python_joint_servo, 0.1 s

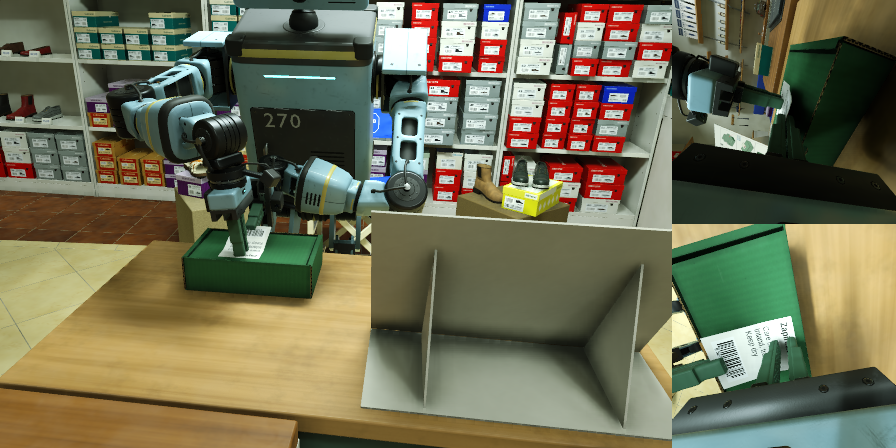R joints 102 14 -84 72 84 -85 -34, 566 -38 81, 1 13 -99, 100 1 1, 11. L joints 65 7 -86 109 -32 -99 -9, 475 -41 85, 97 2 -24, -24 0 -97, 0. Torso joints 456. Base. Camera 1448 228 494, -92 -9 -37, -11 99 2
right.servo_j([1.774, 0.253, -1.461, 1.258, 1.471, -1.481, -0.587])
right.gripper.move(0.011)
left.servo_j([1.137, 0.120, -1.504, 1.895, -0.552, -1.727, -0.161])
left.gripper.move(0.000)
torso.move(0.456)
base.move(0.000, 0.000, 0.000)

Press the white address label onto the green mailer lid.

right.servo_j([1.766, 0.248, -1.465, 1.248, 1.469, -1.473, -0.594])
right.gripper.move(0.012)
left.servo_j([1.136, 0.120, -1.501, 1.899, -0.552, -1.725, -0.157])
left.gripper.move(0.015)
